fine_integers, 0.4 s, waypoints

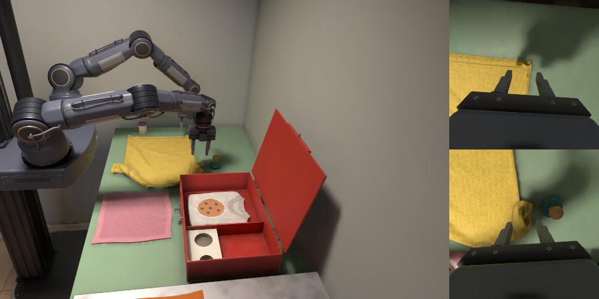R 606 14 89, -6 0 -100, 100 0 -6, 50. L 573 295 55, -7 0 -100, 100 0 -7, 51. Base. Camera 463 -1174 815, 18 84 -51, 98 -16 7
60650,1363,8861,-21928,-21890,672,5035,57271,29533,5480,-21856,-21853,795,5143,0,0,0

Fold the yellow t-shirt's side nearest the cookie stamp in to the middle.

61376,3102,6780,-22046,-22011,440,3835,57131,29481,4251,-21895,-21844,796,5143,5,2,0
